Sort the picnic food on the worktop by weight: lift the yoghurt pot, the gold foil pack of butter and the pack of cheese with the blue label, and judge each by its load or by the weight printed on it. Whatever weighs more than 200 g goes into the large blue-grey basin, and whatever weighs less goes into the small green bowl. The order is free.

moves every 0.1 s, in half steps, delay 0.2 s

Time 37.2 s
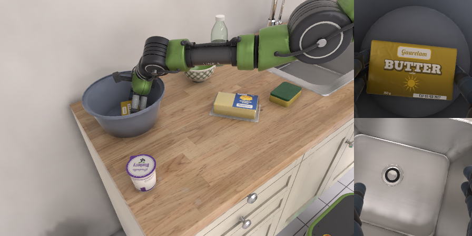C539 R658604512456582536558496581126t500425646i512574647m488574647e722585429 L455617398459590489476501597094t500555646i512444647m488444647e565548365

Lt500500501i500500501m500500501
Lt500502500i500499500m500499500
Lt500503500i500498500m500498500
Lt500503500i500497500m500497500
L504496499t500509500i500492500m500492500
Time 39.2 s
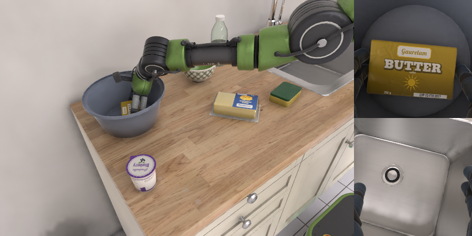C539 R658604512456582536558496581126t500425646i512574647m488574647e722585429 L456617398459591490477501597113t500566646i512435647m488435647e565548364

L506476499
L508452499
L508420499
L510402498
L520388499
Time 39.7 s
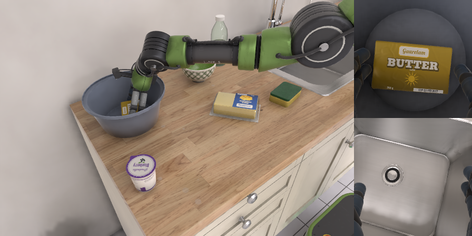C539 R658604512456582536558496581126t500425646i512574647m488574647e722585429 L456613398459591490477501597113t500566646i512435647m488435647e566550364

L535386501500504500500
L563406502500510500500
L592432504500516498500
L614464505500520498500
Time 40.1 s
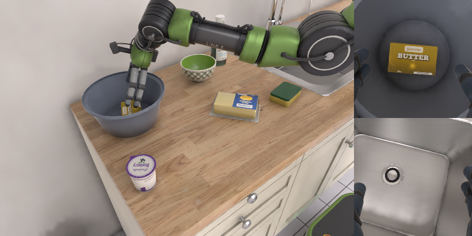C539 R658604512456582536558496581126t500425646i512574647m488574647e722585429 L460594398458590491478500598113t500566646i512435647m488435647e569554363

L624482505500522498500
L626498505500522500500
L628504504500524500500
L627508507500524498500
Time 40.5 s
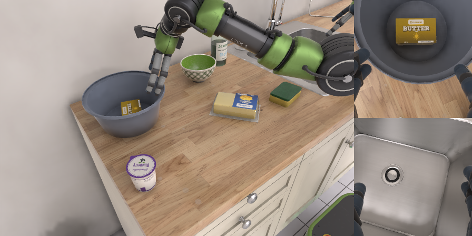C539 R658604512456582536558496581126t500425646i512574647m488574647e722585429 L479587399458590496490500600113t500566646i512435647m488435647e580565361

L627510507500524498500
L627510507500524498500
L628512506500524498500
L628512506500524498500
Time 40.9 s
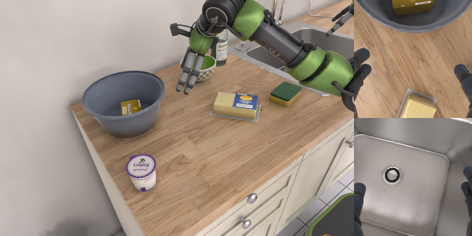C539 R658604512456582536558496581126t500425646i512574647m488574647e722585429 L501589400457590502504500600113t500566646i512435647m488435647e595576358

L627514507502524498500
L623514507502524498500
L614514507502524500500
L596512505500520500500
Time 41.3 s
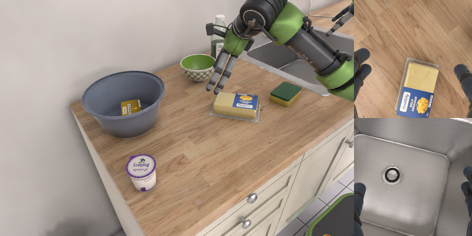C539 R658604512456582536558496581126t500425646i512574647m488574647e722585429 L523591402458590508519500598113t500566646i512435647m488435647e611583354

L573510503500514498500
L543506501500508498500
hold
hold
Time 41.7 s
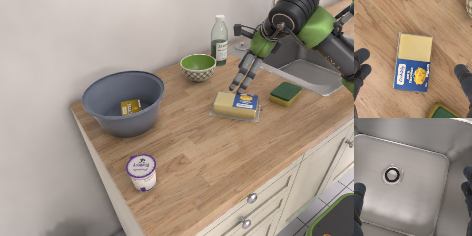C539 R658604512456582536558496581126t500425646i512574647m488574647e722585429 L539593402459590513529500596113t500566646i512435647m488435647e624587350

hold
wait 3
L500500498
hold
hold
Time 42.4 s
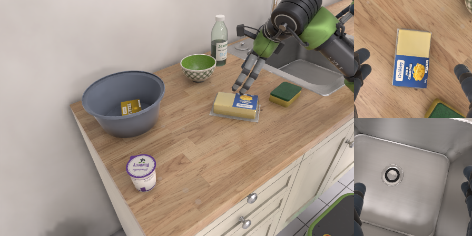C539 R658604512456582536558496581126t500425646i512574647m488574647e722585429 L540593403460591513530500595113t500566646i512435647m488435647e626587350

hold
L500522500500502500500t500496500i500503500m500503500
L496546503
L495576505500504500500t500496500i500503500m500503500
L491592505t500496499i500503499m500503499
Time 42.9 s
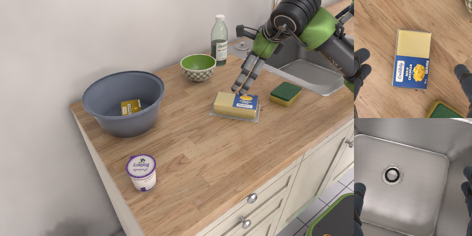C539 R658604512456582536558496581126t500425646i512574647m488574647e722585429 L540594403460591513531500595112t500565646i512436647m488436647e626587350

L493592505t500496500i500503500m500503500
L494578503t500496500i500504500m500504500
L498560500t500495500i500504500m500504500
L500544500t500495500i500504500m500504500
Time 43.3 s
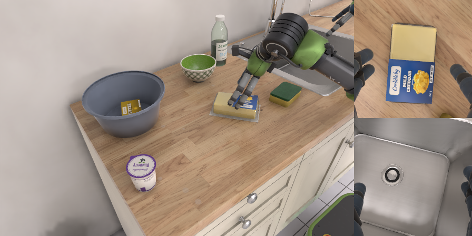C539 R658604512456582536558496581126t500425646i512574647m488574647e722585429 L538609404460591514532500595102t500559645i512441647m488440647e630587348

L500524498t500495500i500504500m500504500
Lt500495500i500504500m500504500
L502502498t500495500i500504500m500504500
Lt500495500i500504500m500504500
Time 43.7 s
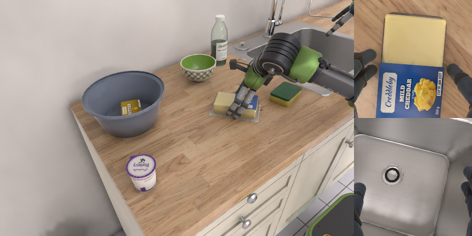C539 R658604512456582536558496581126t500425646i512574647m488574647e722585429 L538618404460591514532500595092t500554645i512445647m488444647e632588347

Lt500495500i500504500m500504500
Lt500495500i500504500m500504500
Lt500501500i500505500m500499500
Lt500501500m500499500
Lt500490500i500507500m500508500
Lt500478498i500514500m500516500
Lt500469495i500521499m500523499
L502494500t500471495
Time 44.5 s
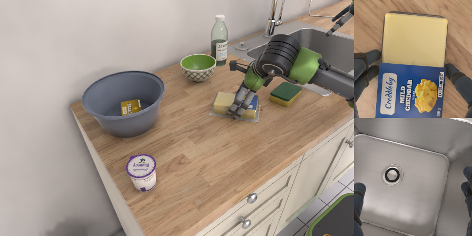C539 R658604512456582536558496581126t500425646i512574647m488574647e722585429 L538618404460591514532500595080t500548645i512452647m488450647e632588347

L502478498t500471495i500523498m500524498
L498454498
L486426498
L473412496
L463422496
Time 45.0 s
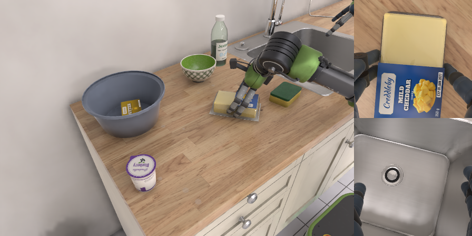C539 R658604512456582536558496581126t500425646i512574647m488574647e722585429 L538616404460591514532500595078t500546645i512451647m488449647e631588348

L459444494
L471468496
L486484498
hold
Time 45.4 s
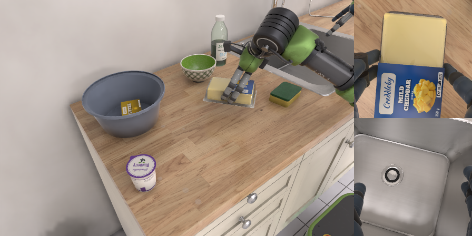C539 R658604512456582536558496581126t500425646i512574647m488574647e722585429 L532603404460591514532500595078t500546645i512451647m488449647e622586351

hold
hold
L484480499
L463464496500498500500
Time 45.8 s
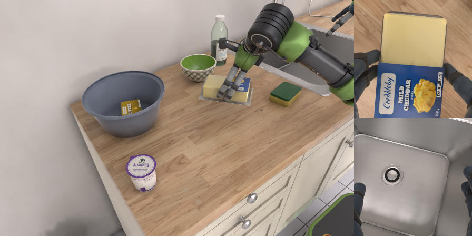C539 R658604512456582536558496581126t500425646i512574647m488574647e722585429 L530601404460591514532500595078t500546645i512451647m488449647e620586351

L434444494500496500500
L418438491500494500500
L401434491500494502500
L393440490500492502500
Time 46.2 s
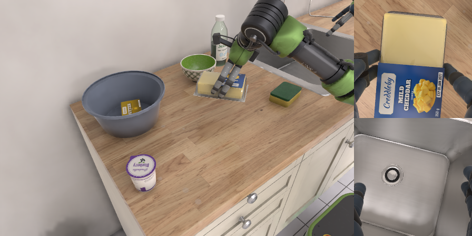C539 R658604512456582536558496581126t500425646i512574647m488574647e722585429 L524597403460591513531500595078t500546645i512451647m488449647e614584353

L387448489500492500500
L383458490500492500500
L381470488500492502500
L379480488498490502500
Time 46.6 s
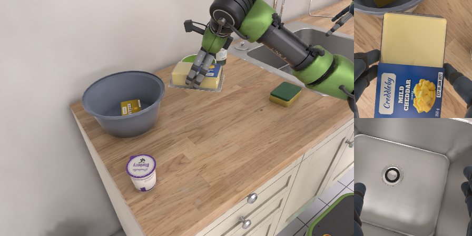C539 R658604512456582536558496581126t500425646i512574647m488574647e722585429 L505587402460591512527500596078t500546645i512451647m488450647e596577357

L379488488498490502500
L379494488500492502500
L381502490500492502500
L387512491500492502500
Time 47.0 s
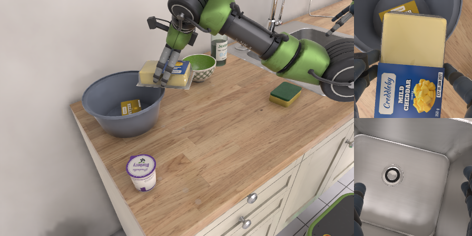C539 R658604512456582536558496581126t500425646i512574647m488574647e722585429 L483583400459591509522500598078t500545645i512451647m488449647e579565359

L406528492500492502500
L428546493
L459564496
L482574499
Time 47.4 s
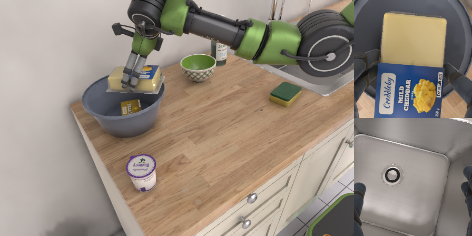C539 R658604512456582536558496581126t500425646i512574647m488574647e722585429 L462586399459591507517500599078t500545645i512451647m488449647e565550360

L498574498
L504564499
L506550499
L506536499
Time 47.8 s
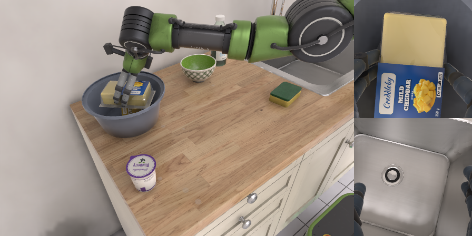C539 R658604512456582536558496581126t500425646i512574647m488574647e722585429 L455599398459591507516500599078t500545645i512451647m488450647e561544360

L506520499
hold
hold
hold
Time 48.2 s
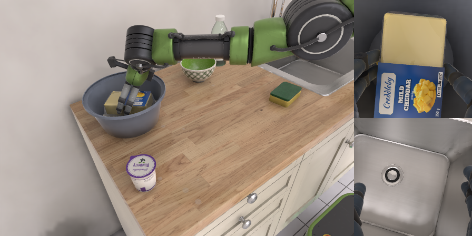C539 R658604512456582536558496581126t500425646i512574647m488574647e722585429 L455607398458591507516500599078t500546645i512451647m488450647e560543360

L506496499500498500500
Lt500479497i500518499m500518499
L504496499t500493500i500506500m500506500
Lt500501500i500499500m500499500
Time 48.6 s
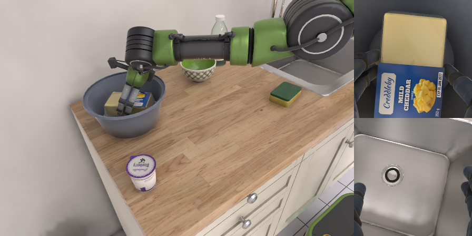C539 R658604512456582536558496581126t500425646i512574647m488574647e722585429 L455607398458591507516500599078t500546645i512451647m488449647e560543360

Lt500502500i500498500m500498500
Lt500503500i500497500m500497500
Lt500504500i500496500m500496500
Lt500510500i500493500m500493500
Lt500508500i500496500m500496500
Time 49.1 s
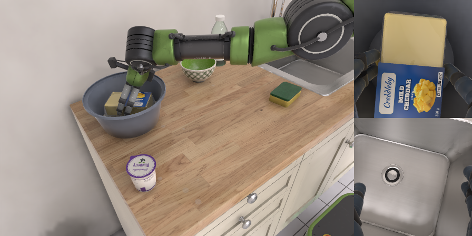C539 R658604512456582536558496581126t500425646i512574647m488574647e722585429 L455607398458591507515500599084t500549645i512449647m488447647e560543360

Lm500501500
Lt500501500m500502500
hold
hold
hold
L504496499
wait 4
L506494499
hold
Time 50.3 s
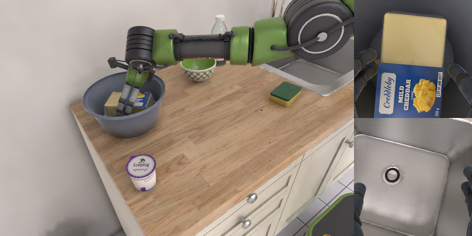C539 R658604512456582536558496581126t500425646i512574647m488574647e722585429 L455607398458591507515500599096t500557645i512444647m488444647e560543360

hold
hold
L506474499
L508448499
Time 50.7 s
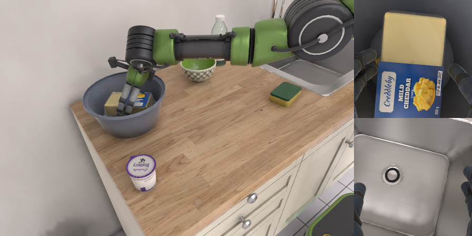C539 R658604512456582536558496581126t500425646i512574647m488574647e722585429 L456607398458591507515500599096t500557645i512444647m488444647e561544360

L511416492
L515402479
L524414446498502500500
L531438412496504501500
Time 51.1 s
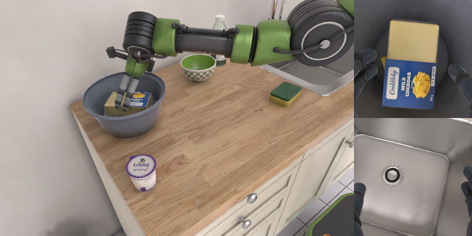C539 R658604512456582536558496581126t500425646i512574647m488574647e722585429 L457597398458591507515500599096t500557645i512444647m488444647e562546360

L537468387496504501500
L538484377496504501500
L537496373496504501500
L537498373496504499500
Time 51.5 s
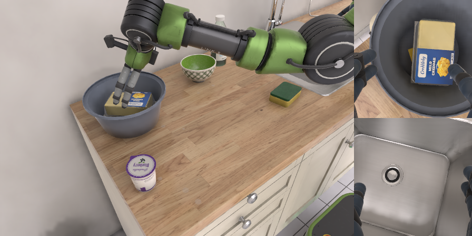C539 R658604512456582536558496581126t500425646i512574647m488574647e722585429 L461587383457590506517502598096t500557645i512444647m488444647e566553354

L537500373496504499500
L537500373496502501500
L537500375494502501500
L536500381
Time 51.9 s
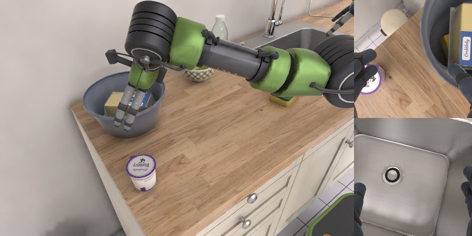C539 R658604512456582536558496581126t500425646i512574647m488574647e722585429 L467587360457590505520504598096t500557645i512444647m488444647e571559343

L529498402496504501500
L523500426
L516498457
hold
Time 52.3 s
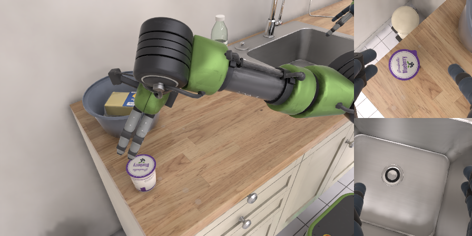C539 R658604512456582536558496581126t500425646i512574647m488574647e722585429 L473588340457590504521506597096t500557645i512444647m488444647e575562335

hold
hold
hold
hold
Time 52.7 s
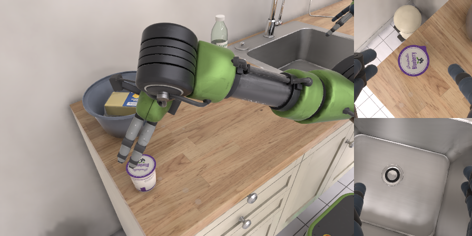C539 R658604512456582536558496581126t500425646i512574647m488574647e722585429 L474588336457590503522507597096t500557645i512444647m488444647e575562332

L502498498
hold
hold
L502498500
hold
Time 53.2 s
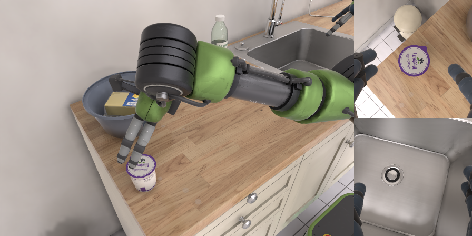C539 R658604512456582536558496581126t500425646i512574647m488574647e722585429 L474588336457590503522507597096t500557645i512444647m488444647e575562332

hold
L502518500t500494500i500504500m500505500
L498540500
L496568503498500498500t500494500i500504500m500505500
L494580503t500494500i500504500m500505500
L496580503t500494500i500505500m500505500
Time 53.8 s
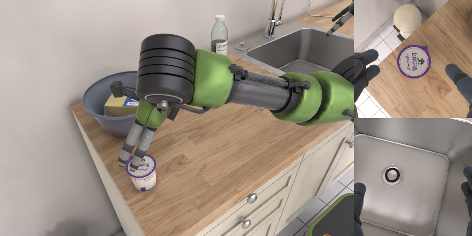C539 R658604512456582536558496581126t500425646i512574647m488574647e722585429 L473592336457590503522507597088t500552645i512447647m488448647e576562332

L498568500t500494500m500505500
L500552500t500494500i500505500m500505500
L502538500t500494500i500505500m500505500
L502522500t500495500i500505500m500505500
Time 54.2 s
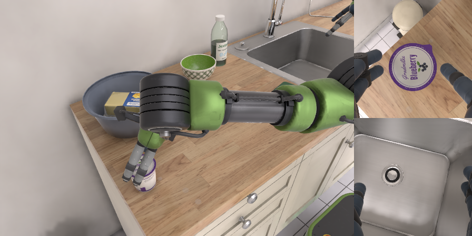C539 R658604512456582536558496581126t500425646i512574647m488574647e722585429 L472606337458591502522508597076t500546645i512452647m488453647e576563333

Lt500495500i500505500m500505500
Lt500495500i500505500m500505500
Lt500495500i500505500m500505500
Lt500495500i500505500m500505500
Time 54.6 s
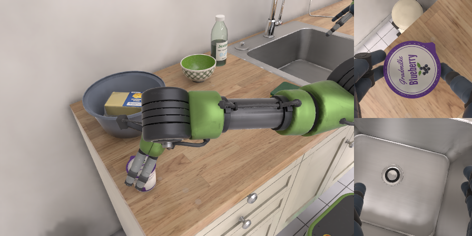C539 R658604512456582536558496581126t500425646i512574647m488574647e722585429 L472610337458591502522508597064t500539645i512457647m488458647e577564333

Lt500495500i500505500m500505500
Lt500499500i500501500m500501500
Lt500493499i500505499m500505499
Lt500486497i500510498m500510498
Lt500481496i500514498m500514498
hold
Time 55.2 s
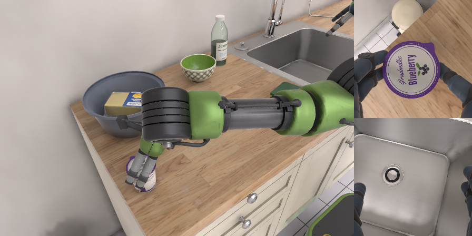C539 R658604512456582536558496581126t500425646i512574647m488574647e722585429 L472610337458591502522508597058t500536645i512461647m488462647e577564333

L504492499t500482496i500514498m500515498
L504476499
L504454501m500516498
L506428513
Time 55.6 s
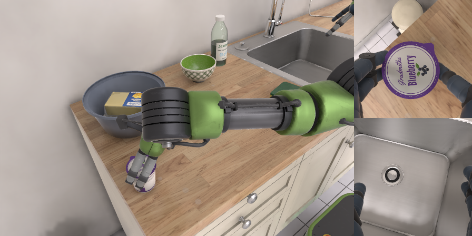C539 R658604512456582536558496581126t500425646i512574647m488574647e722585429 L472610337458591502522508597055t500534645i512463646m488462646e577564333

L512412526
L516422538
L517444542
L513472530
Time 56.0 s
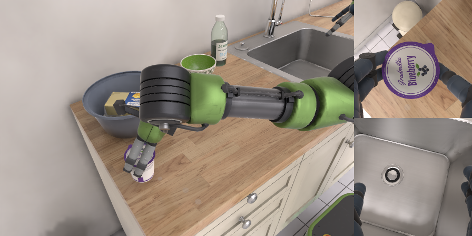C539 R658604512456582536558496581126t500425646i512574647m488574647e722585429 L472600339457590502522508597054t500534645i512463646m488463646e576564334

L508486515
hold
hold
hold
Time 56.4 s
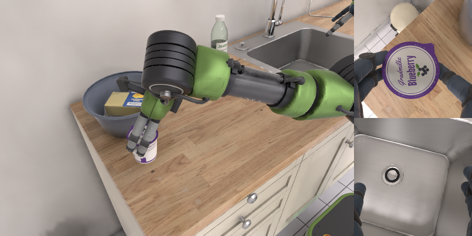C539 R658604512456582536558496581126t500425646i512574647m488574647e722585429 L474593344458591502522508597054t500534645i512463646m488463646e577564336

L515492520500502500500
L527488544500504500500
L542482576500508500500
L550476598500510500500
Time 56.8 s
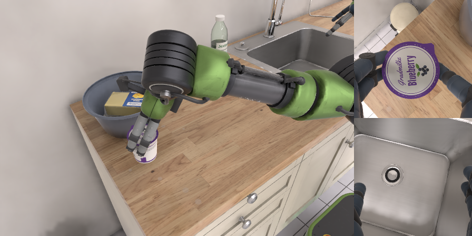C539 R658604512456582536558496581126t500425646i512574647m488574647e722585429 L475593345458591502522508597054t500534645i512463646m488463646e577565337

L554476611500510500500
L554476615500510498500
L552478615502512498500
L551482618502512500500
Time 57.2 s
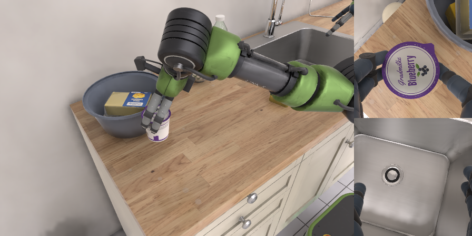C539 R658604512456582536558496581126t500425646i512574647m488574647e722585429 L482590361458591504527508596054t500534645i512463646m488463646e582569343

L547486620502512500500
L545488621500512500500
L543490623500512500500
L541492623500512500500
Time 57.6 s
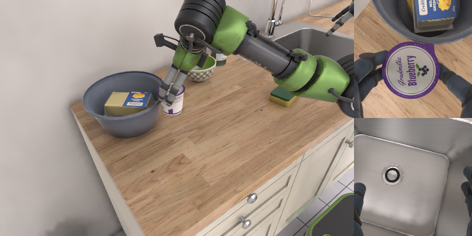C539 R658604512456582536558496581126t500425646i512574647m488574647e722585429 L491587382459591507533507594054t500534645i512463646m488463646e586571351

L539494623502512500500
L537494624502512502500
L537494622502512502500
L535494622502512502500
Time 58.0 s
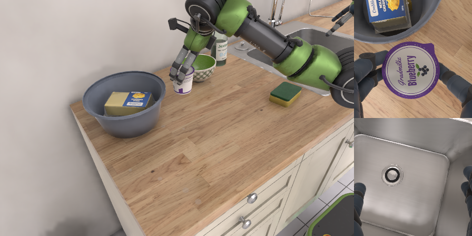C539 R658604512456582536558496581126t500425646i512574647m488574647e722585429 L498586404460591510540508591054t500534645i512463646m488463646e588572360

L535494624502512500500
L535494624502512502500
L535498624502512502500
L535508618500512502500
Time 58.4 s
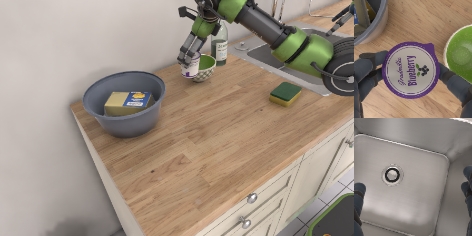C539 R658604512456582536558496581126t500425646i512574647m488574647e722585429 L504586426460591514547507588054t500534645i512463646m488463646e589570368

L529522607502510500500
L524538587502508500500
L515558558502506502500
L509572533
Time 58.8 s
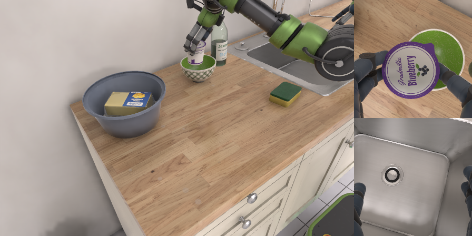C539 R658604512456582536558496581126t500425646i512574647m488574647e722585429 L509588448461590517553507585054t500534645i512463646m488463646e589567378

L504574514
L503564504
L502548500
L502536498
